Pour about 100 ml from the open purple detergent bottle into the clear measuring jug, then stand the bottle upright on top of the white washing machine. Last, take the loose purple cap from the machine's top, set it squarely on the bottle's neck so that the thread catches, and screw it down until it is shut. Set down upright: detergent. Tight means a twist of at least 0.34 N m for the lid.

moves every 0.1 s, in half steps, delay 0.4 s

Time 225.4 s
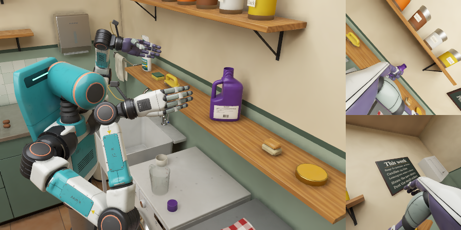C526 R502586473572508569565457437093t515490622i521603619m504605623r487605619l472601598e461665415 L476578583584512448451476416093t515510622i521397619m504395623r487394619l472399598e405629636

hold
Le524504503
Le561508505
L500498500e582510505
Le585506500
Le580502494
Le570502492
R497498500 Le554502492
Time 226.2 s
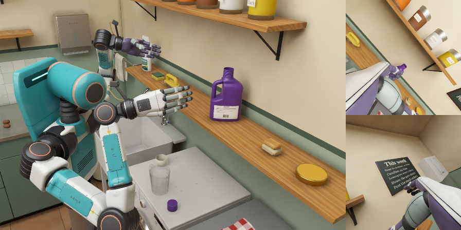C526 R502586473572508569565457437093t515490622i521603619m504605623r487605619l472601598e461665415 L476578583584512447451476416093t515510622i521397619m504395623r487394619l472399598e411630636

Le537500491
hold
Le514502495
hold
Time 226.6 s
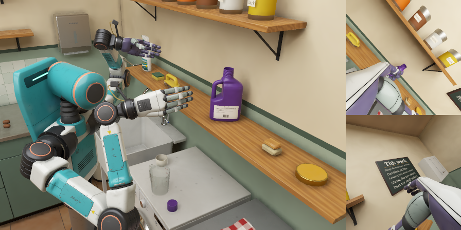C526 R502587473572508569565457437093t515490622i521603619m504605623r487605619l472601598e461665415 L476578583584512447451476416093t515510622i521397619m504395623r487394619l472398598e428631635

hold
Le506500498
hold
hold
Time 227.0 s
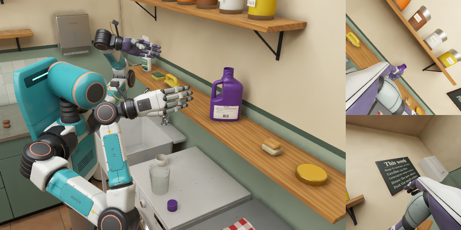C526 R502586473572508569565457437093t515490622i521603619m504605623r487605619l472601598e461665415 L476578583584512447451476416093t515510622i521397619m504395623r487394619l472398598e434631634

hold
Le507502499
hold
hold
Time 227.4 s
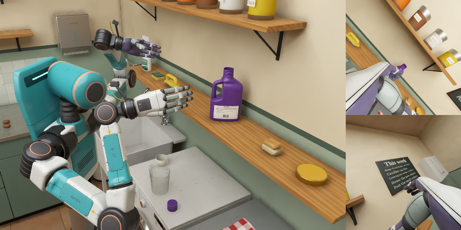C526 R502586473572508569565457437093t515490622i521603619m504605623r487605619l472601598e461665415 L476578583584512447451476416093t515510622i521397619m504395623r487394619l472398598e436631634

Re500500500 L516512515502504499500t500497500i500503501m500503500r500503500l500502501e523534496
L533526535503510497500t500494500i500506502m500507500r500507500l500504502
L557548565502516496500t500490500i500509503m500510500r500510500l500507503
L577568594500520494500t500489500i500510503m500511500r500510500l500506503
L588580615500520494500t500489500i500510502m500511500r500510500e539680466
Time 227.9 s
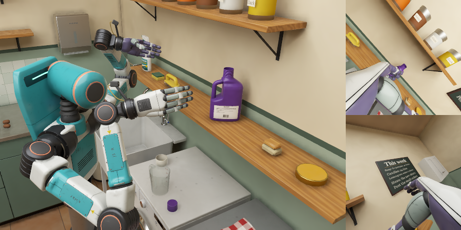C526 R502586473572508569565457437093t515490622i521603619m504605623r487605619l472601598e461665415 L476578583584512447451476416093t515510622i521397619m504395623r487394619l472398598e437631634

L577572600502518493500t500489500i500510501m500511500r500511500l500503502e502636469
L563552575505516493500t500490500i500511501m500511500r500511500l501504502e492594475
L558546566505516493500t500492500i500506500m500505500r500504500l501507503e498572473
L562550565503518495500t500494500i500505500m500505500r500504500l501509503e505558472
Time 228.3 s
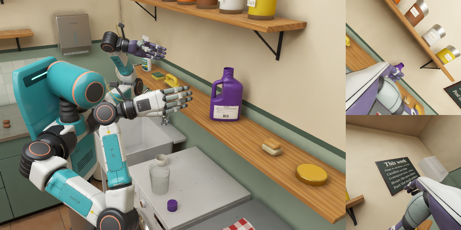C526 R501586472572508569565457437093t515490622i521603619m504605623r487605619l472601598e461665415 L485584590578511439442479421080t515500622i521405622m504405623r488404620l472405601e447648631

L569554570503518495500t500496500i500505500r500503500l500508502e506544476
L569552573502518493500t500506500i500501500m500501500r500501500l499500500
L564550569503518495500t500504500m500501500r500502500l500501500
L561548566503518495500t500499500i500499500
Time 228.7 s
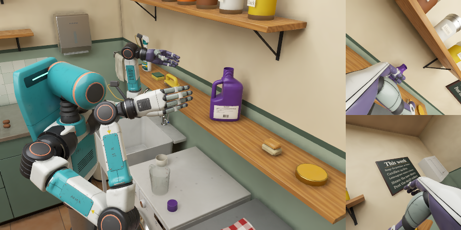C526 R501586473572508569565457437093t515490622i521603619m504605623r487605619l472601598e461665415 L500598609570509429431484430056t515488622i521418623m504417623r488416620l472410604e447673624

L564548566503518495500t500489499i500506500m500504500l500503501
L567550567503516495500t502474495i499514499m500508499l500502501
L567550567503516495500t500499500i500499500m500499500l500497499
L566550554505516493500t499507501m500497500l500501500
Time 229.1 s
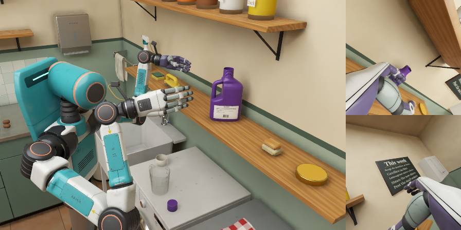C526 R502586473572508569565457437093t515490622i521603619m504605623r487605619l472601598e461665415 L514610625559508419420488441054t515489622i521420623m504419623r488418620l472415605e448680620

L567548537505516493500t499513502l500501500
L566546511503516495500
L563542493502514496500
L555536478503510497500l501501500
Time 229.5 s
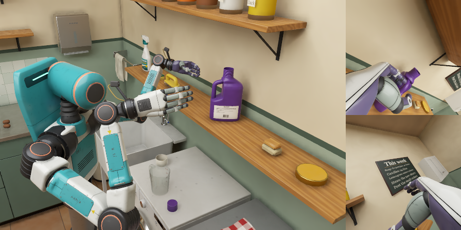C526 R502586473572508569565457437093t515490622i521603619m504605623r487605619l472601598e461665415 L529622640547508412412493453030t516472620i521429623m504424623r488419620l472417606e451675621

L546528473503508497500
L534522475502506499500
L524516482502504499500l500501501
L512508489
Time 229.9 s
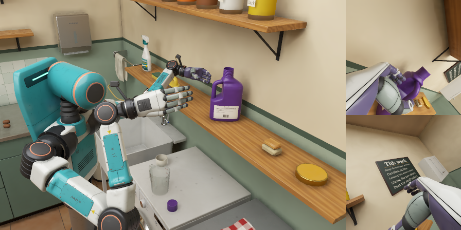C526 R502586473572508569565457437093t515490622i521603619m504605623r487605619l472601598e461665415 L543633643535508407407498464049t515485622i521420623m504420623r488419620l472418606e457666622

L503500497
Ll500499500
Ll500498500
hold
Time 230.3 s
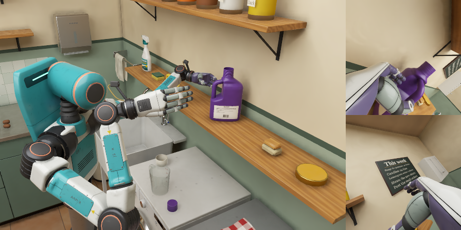C526 R502586473572508569565457437093t515490622i521603619m504605623r487605619l472601598e461665415 L551639638530509405405500469050t515485622i521420623m504420623r488419620l473419606e462664619

hold
L494502490
L489504475
L490502461
L493500453
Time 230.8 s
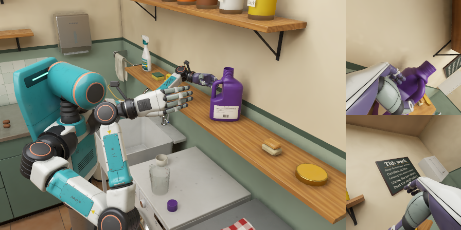C526 R502586473572508569565457437093t515490622i521603619m504605623r487605619l472601598e461665415 L552639638531509405405500469050t515485622i521420623m504420623r488419620l473418606e462665619

L497502452
L499500456
L500498463
L501498470
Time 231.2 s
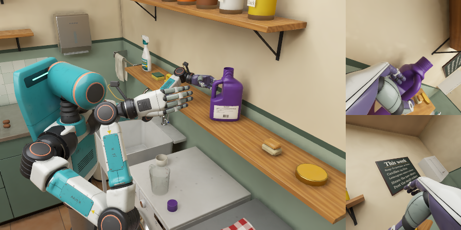C526 R502586473572508569565457437093t515490622i521603619m504605623r487605619l472601598e461665415 L550640631531509405405500469050t515485622i521420623m504420623r488419620l473418606e460671618

L500500476
L500500479
L500498482
L500498484i500503500
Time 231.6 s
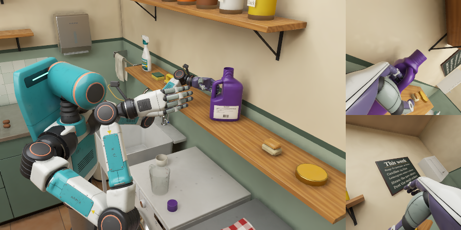C526 R502586473572508569565457437093t515490622i521603619m504605623r487605619l472601598e461665415 L550640622531509405405500469050t515485622i521420623m504420623r488419620l473418606e459679614

hold
Li500503500
L497498497l500501500
Li500503500
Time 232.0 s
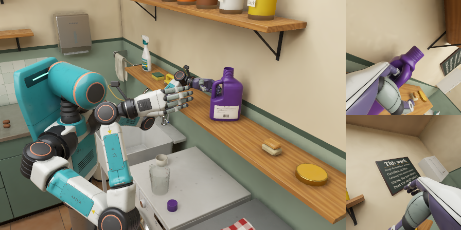C526 R502586473572508569565457437093t515490622i521603619m504605623r487605619l472601598e461665415 L551640618531509405405500469051t515485622i521418623m504420623r488419620l473417606e459681613

hold
hold
Lt502488500i500499500m500512500r500513500
Lt503473499m499508502r498511501
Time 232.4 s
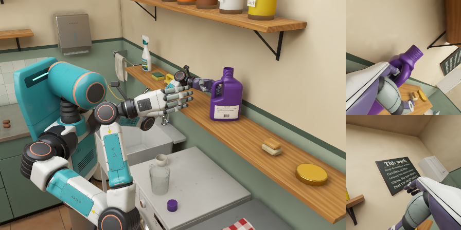C526 R502586473572508569565457437093t515490622i521603619m504605623r487605619l472601598e461665415 L551640618531509405405500469050t515485622i521419623m504420623r488419620l473417606e459682612

Lt505466493i500506500m500518495r499518496l500507502
Lt505468491i501508501m501518494r500518496l497512502
Li501518498m501517493r501518495l499517501
Li501518497m501516491r501517494l500517500
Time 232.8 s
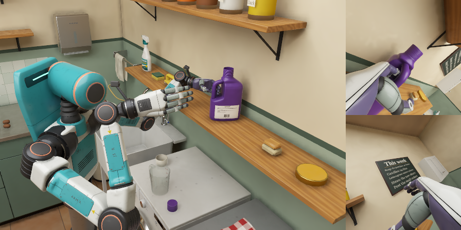C526 R502586473572508569565457437093t515490622i521603619m504605623r487605619l472601598e461665415 L551640618531509405405500469043t516480622i521418623m504425623r487423620l473417606e459682612

Lt501489494i500518497m501516491r502516493l502516499
Lt501483489i500518495m500515491r502516493l502516498
Lt502477484i499517494m499514490r503515492l502516497
Lt502472479i498517493m498513490r503515491l502515497
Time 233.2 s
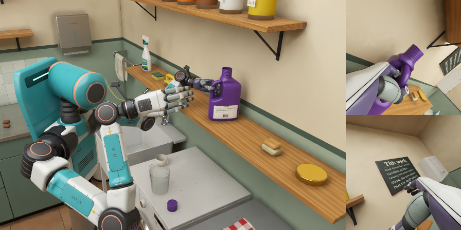C526 R502587473572508569565457437093t515490622i521603619m504605623r487605619l472601598e461665415 L551640617531509405405500469000t521449617i522431623m504441619r486437618l471430608e459682612

Lt502467475i497517493r503515491l503514496
Lt502467473r503514491
hold
L496492498496500501500
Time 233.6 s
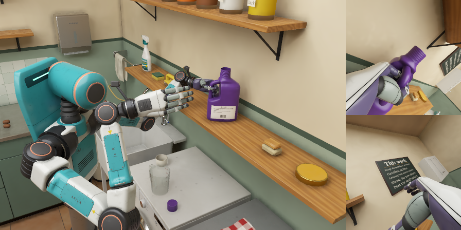C526 R502587473572508569565457437093t515490622i521603619m504605623r487605619l472601598e461665415 L551640618531510405405502469000t521452617i524443621m506452614r487447614l472439608e459682612

L496488498497502497500
L496480498496502493500
L493474498498502489500r502511493
L490468498500500484500i496516493r502510493l502507498
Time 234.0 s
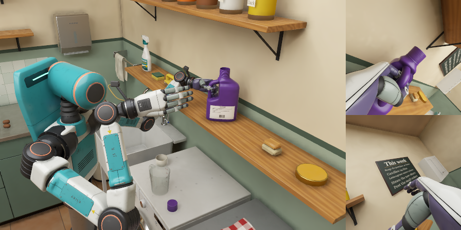C526 R502586473572508569565457437093t515490622i521603619m504605623r487605619l472601598e461665415 L551640618532509406405503469000t520452616i525444620m505454612r487450612l472441607e459683612

L487464498498500483500t502469476i496517493m501507494l500505498
L487462498498500483500t501476483
L489464499500500482500t502481487i495515494m501506494r500505495l499503499
L493468501503500482500
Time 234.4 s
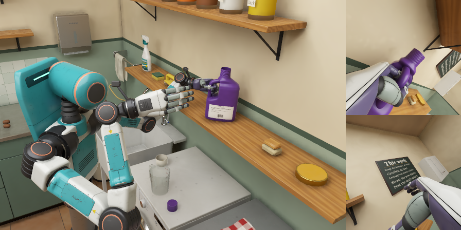C526 R503587473572508569565457437093t515490622i521603619m504605623r487605619l472601598e461665415 L551639618532506405405509469000t519450615i525443621m505458610r489456608l475447605e460684610

L494476500501500486500
L493476498501500489500t502483490l499503499
L490480495502500490500t502485491m501507493l500505497
L493484495503500492500t501486492m502508491l501507496
